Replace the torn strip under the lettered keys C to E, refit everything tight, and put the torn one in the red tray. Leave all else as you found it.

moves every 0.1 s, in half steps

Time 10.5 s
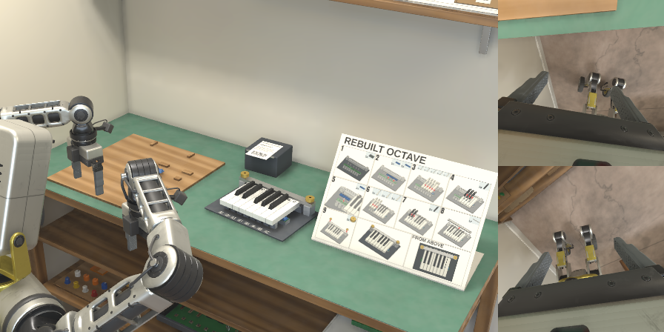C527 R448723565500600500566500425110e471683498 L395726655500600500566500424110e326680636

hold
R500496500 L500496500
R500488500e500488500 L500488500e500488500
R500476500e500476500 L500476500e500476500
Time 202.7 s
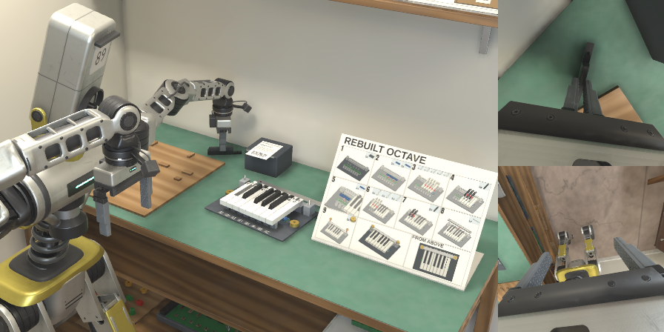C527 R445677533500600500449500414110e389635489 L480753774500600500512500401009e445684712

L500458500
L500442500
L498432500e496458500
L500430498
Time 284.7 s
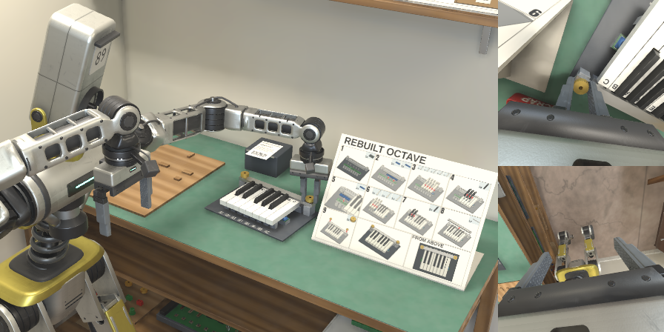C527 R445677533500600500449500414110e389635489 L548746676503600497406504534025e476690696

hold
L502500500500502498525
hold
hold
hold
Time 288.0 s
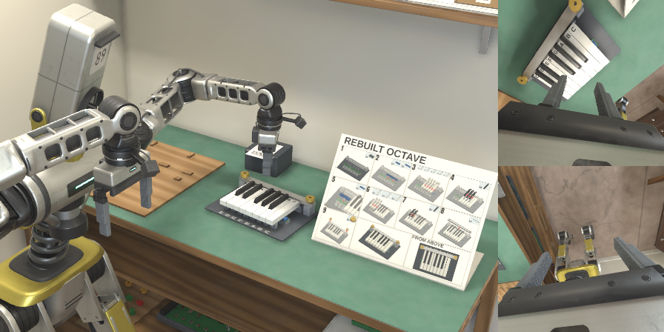C527 R445677533500600500450500414110e389636489 L516719670499600500489500401049e456673708

done
